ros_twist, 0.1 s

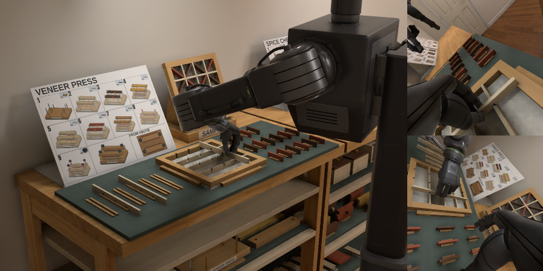R 379 -413 163, 0 0 -100, 87 50 0, 81, tips 13 -11 103, 20 89 104, 5 90 105, -9 33 56, -18 32 50. L 437 -203 51, 3 -1 -100, 27 96 0, 2, tips 12 -32 104, 18 -47 105, 3 -47 104, -8 -34 56, -18 -33 50. Base. Camera -320 1216 705, 48 -80 -35, -86 -51 0

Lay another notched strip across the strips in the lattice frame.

right_twist: {linear: {x: 0.000, y: 0.000, z: 0.000}, angular: {x: 0.00, y: 0.00, z: 0.00}}
right_gripper: {position: 0.081}
right_thumb: {thumb_x: 0.000, thumb_y: 0.000, thumb_z: 0.000}
right_index: {index_x: 0.000, index_y: 0.000, index_z: 0.000}
right_middle: {middle_x: 0.000, middle_y: 0.000, middle_z: 0.000}
right_ring: {ring_x: 0.000, ring_y: 0.000, ring_z: 0.000}
right_little: {little_x: 0.000, little_y: 0.000, little_z: 0.000}
left_twist: {linear: {x: 0.000, y: 0.000, z: 0.000}, angular: {x: 0.00, y: 0.00, z: 0.00}}
left_gripper: {position: 0.000}
left_thumb: {thumb_x: 0.000, thumb_y: 0.000, thumb_z: 0.000}
left_index: {index_x: 0.000, index_y: 0.000, index_z: 0.000}
left_middle: {middle_x: 0.000, middle_y: 0.000, middle_z: 0.000}
left_ring: {ring_x: 0.000, ring_y: 0.000, ring_z: 0.000}
left_little: {little_x: 0.000, little_y: 0.000, little_z: 0.000}
cmd_vel: {linear: {x: 0.000, y: 0.000}, angular: {z: 0.00}}
